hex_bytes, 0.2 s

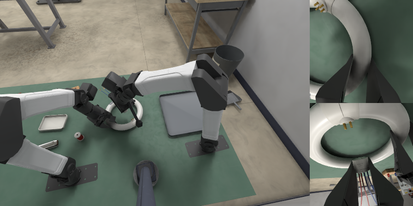R -153 568 366, -43 84 35, -69 -5 -72, 24. L -210 615 305, 33 94 6, -51 23 -83, 30. Camera 635, 0 81 58, 100 0 0

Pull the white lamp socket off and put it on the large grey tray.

8AA6EC7077EC8517B7CFC7FF8008007FF80B800BC9
